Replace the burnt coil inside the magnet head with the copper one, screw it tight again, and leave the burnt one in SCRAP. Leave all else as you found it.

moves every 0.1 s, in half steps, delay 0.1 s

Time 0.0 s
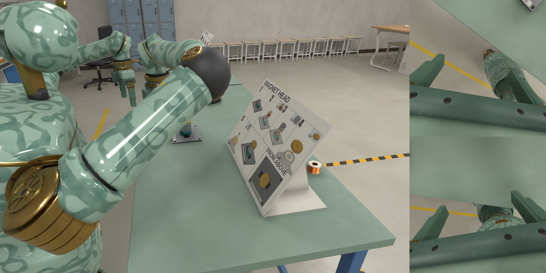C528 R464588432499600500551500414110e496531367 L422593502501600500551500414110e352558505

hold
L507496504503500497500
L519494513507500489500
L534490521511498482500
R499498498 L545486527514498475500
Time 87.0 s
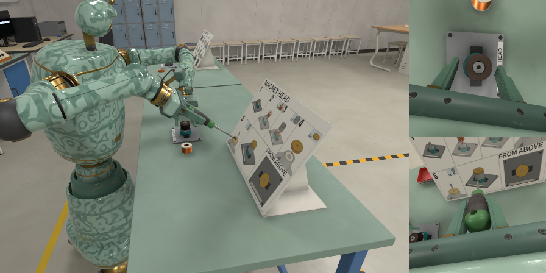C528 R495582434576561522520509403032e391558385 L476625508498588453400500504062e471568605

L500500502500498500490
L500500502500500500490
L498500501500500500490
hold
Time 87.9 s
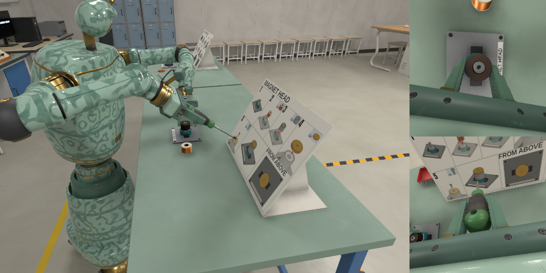C528 R495583434576561522520509403032e391558385 L476625508498588453400500504041e470568605

L500444500
L508436502500496500500
L535444507502486500500
L563460511504474501500
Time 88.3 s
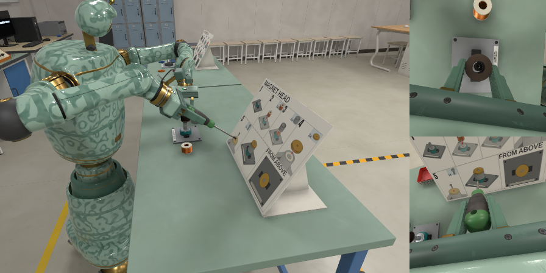C528 R495582434576561522520509403032e391558385 L478613508499588453400500501041e470562606

L587480515504464499500
L605494517504456499500
L610500521506454499500e502484482
L612500521506452499500
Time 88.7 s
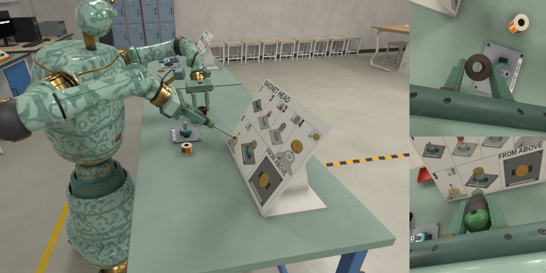C528 R495583434576561522520509403032e391558385 L498610512511590458404499473041e470558604

L610498521502452499500
L612502521500452498500
L612502521501454496500
L610500521501454496500
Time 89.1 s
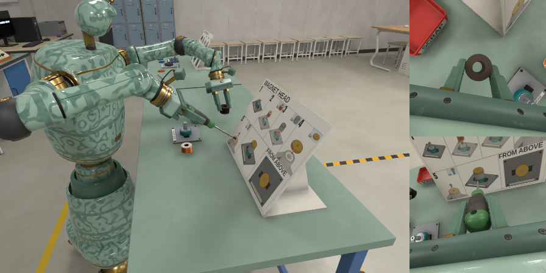C528 R495583434576561522520509403032e391558385 L523610516524591466419499441041e471556598

L610498523499452494500
L610500523498452493500
L608500520496454493500
L601498518496458493500
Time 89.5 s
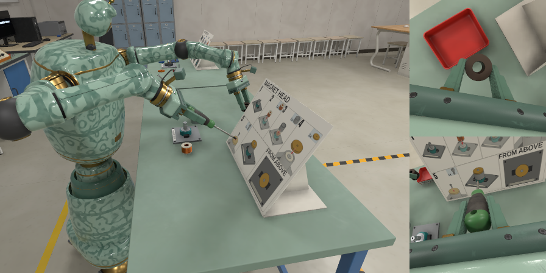C528 R495582434576561522520509403032e391558385 L547611521536590476444500417041e474558586

L577496515498466493500
L553498511499476494500
L528498505
hold
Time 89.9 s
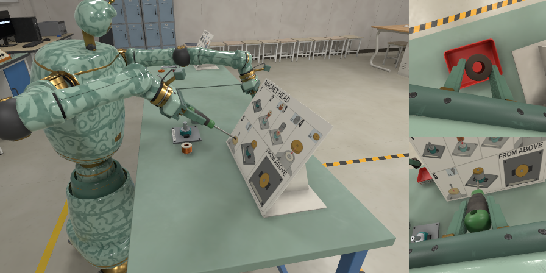C528 R495583434576561522520509403032e391558385 L562611524543589483464499407041e474563568

hold
hold
L500514500
L502534499
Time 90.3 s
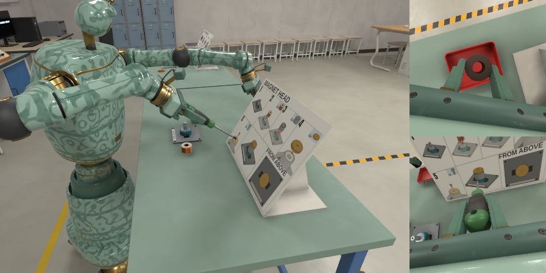C528 R495582434576561522520509403032e391558385 L562611524544588483464500407041e473564565

L503552497500498498500
L503558497
L502558499e495532478
L500550500e497530479
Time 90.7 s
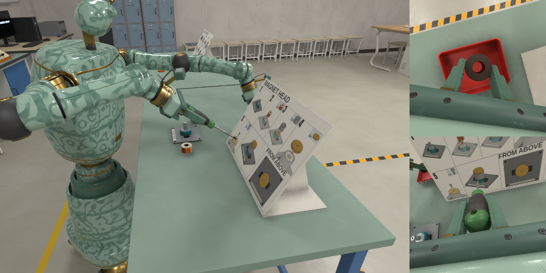C528 R495583434576561522520509403032e391558385 L563623523544588484465500406041e473570563

L500538500e496524483
L498526500e497518485
L498514500e495512486
L500508502500500500511e497508489
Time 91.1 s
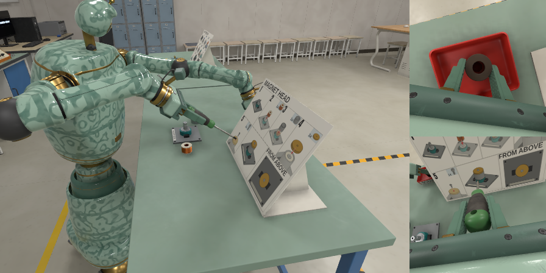C528 R495582434576561522520509403032e391558385 L563631523544588484465500406041e472575558

Le498504493
L500500500
hold
hold
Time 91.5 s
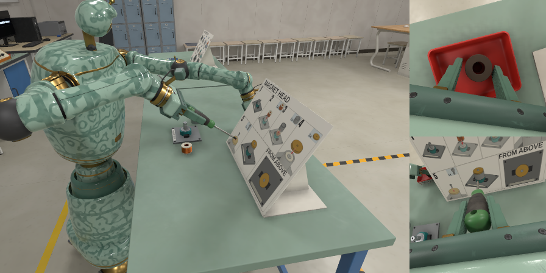C528 R495582434576561522520509403032e391558385 L563632523544588483465500406052e471576557

hold
hold
L498474500
L498448501
L496428501500502500500
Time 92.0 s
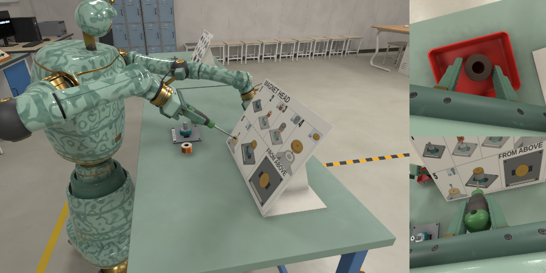C528 R495583434576561522520509403032e391558385 L563630523544588484465500406052e472575558

L491418496502504500500
L467426482505512503500
L442444467511522507503
L422472458515530508500e502458533
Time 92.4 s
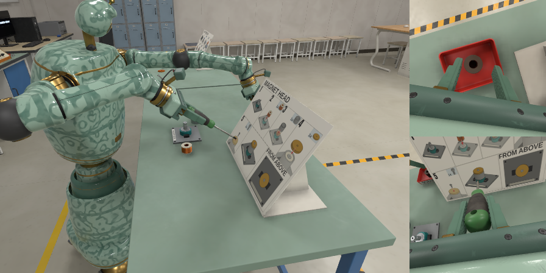C528 R495583434576561522520509403032e391558385 L560614521543589484461502408052e474565566

L408494447518536511500e498466518
L400508445520538511500
L400510445518538511500
L402508445518538513500
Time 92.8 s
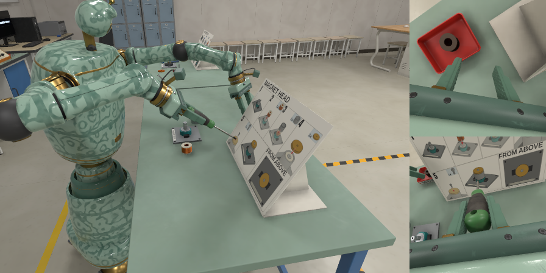C528 R495583434576561522520509403032e391558385 L542611510534593486439510422055e474557571

L402508445518538513503
L403508443516540512500
L403508443513540514500
L401508443513540514500
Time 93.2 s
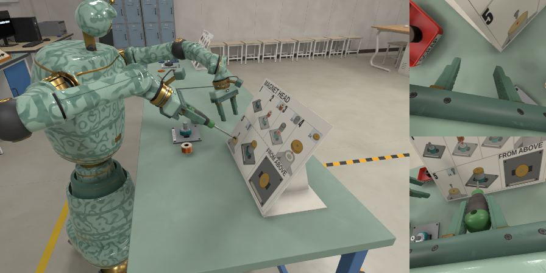C528 R495583434576561522520509403032e391558385 L521613498523597490418514444058e473555567

L399510442513540514500e487494454
L402508445511540513500
L404506446509540513503
L406508448509538513500
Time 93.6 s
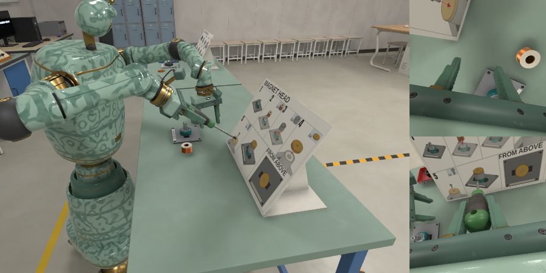C528 R495582434576561522520509403032e391558385 L500615486511599494404509472058e470554558

L411506450509536513500
L429504460508528510500
L451502474504518507500
L476502488503510505500
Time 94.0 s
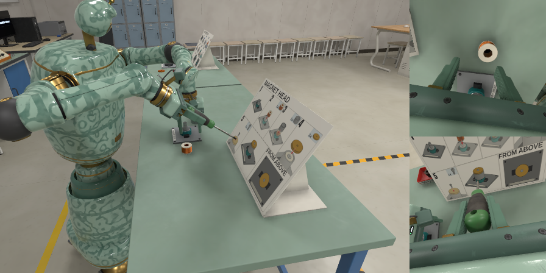C528 R495583434576561522520509403032e391558385 L481616475502600499400502498061e466556547

R500498502 L492500498
hold
hold
L498520500
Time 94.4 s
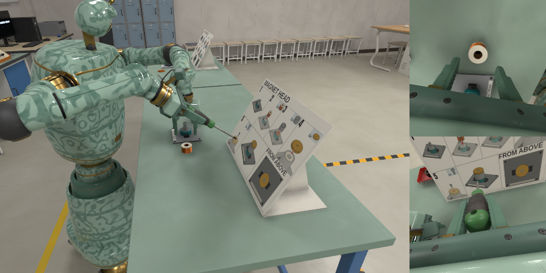C528 R495582434576561522520509403032e391558385 L478617474500600501400500503061e466556545

L498544500
L498556500498500500500
L498558500
L498552500
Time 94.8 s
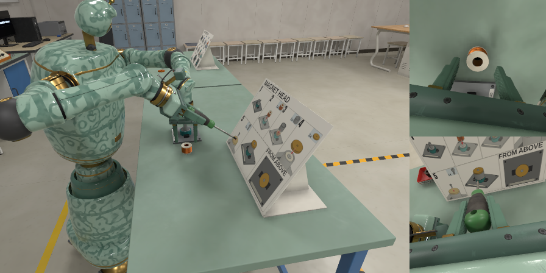C528 R495583434576561522520509403032e391558385 L478626474500600500400500503061e466561545

L498540500
L500524500
L500512502
hold
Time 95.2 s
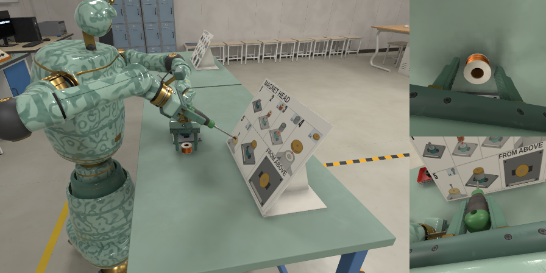C528 R495583434576561522520509403032e391558385 L478634473500600500400500503061e466567544

hold
hold
L500498500500500500460
L500498500500500500460
L498500500500500500460
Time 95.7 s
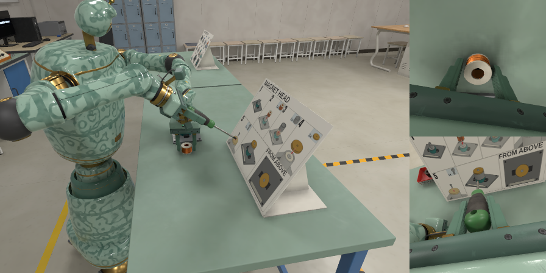C528 R495582434576561522520509403032e391558385 L478634474500600500400500503041e466567544

L498500500500500500490
L498500500500500500490
L498500501500500500490
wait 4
L498478500
L498456500e498466500
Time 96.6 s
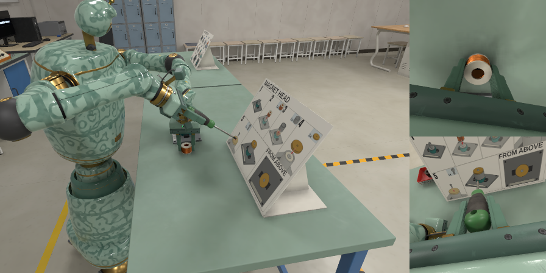C528 R495583434576561522520509403032e391558385 L478634474500600500400500503041e466567544

L500432500
L499420504
L500422518
L497434538
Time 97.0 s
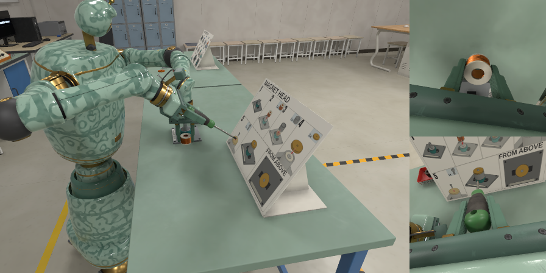C528 R495582434576561522520509403032e391558385 L478622474500600500400500503041e466559545

L494460566
L495482589
L494496601
L494500599501502502500
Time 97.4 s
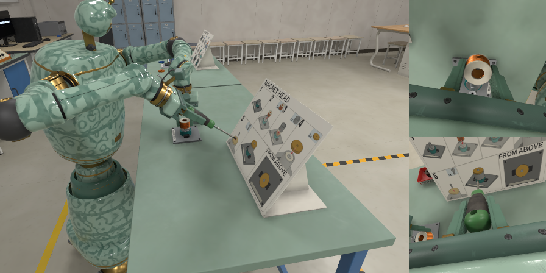C528 R495583434576561522520509403032e391558385 L477612487501600499400501503041e470551559

L493504589
L492510574
L495518546
L497524520
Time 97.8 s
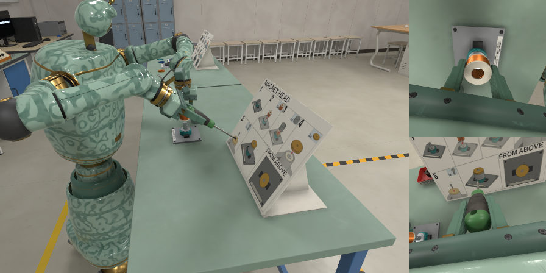C528 R495582434576561522520509403032e391558385 L476613506500600499400500504041e472550578

L499516506
L500504502
hold
hold
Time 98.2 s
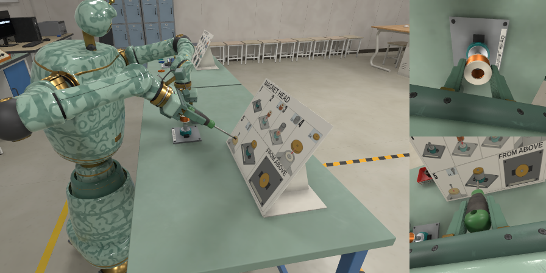C528 R495583434576561522520509403032e391558385 L476617508500600500400500504041e473552580

hold
L498502501
L498504501
L500506500
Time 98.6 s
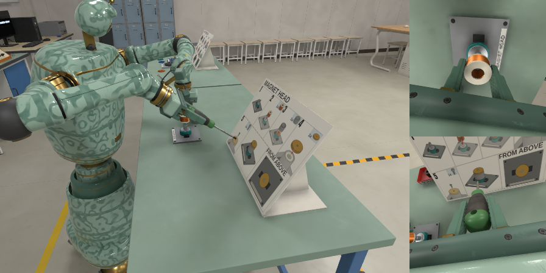C528 R495582434576561522520509403032e391558385 L476617508500600500400500504041e473552580

L500508500
L498510500
L498510501
L498508501
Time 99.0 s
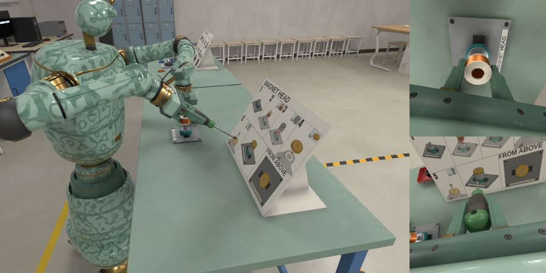C528 R495583434576561522520509403032e391558385 L476620508500600500400500504041e473554580

L500508502
L500510500
L500510500
L498508501
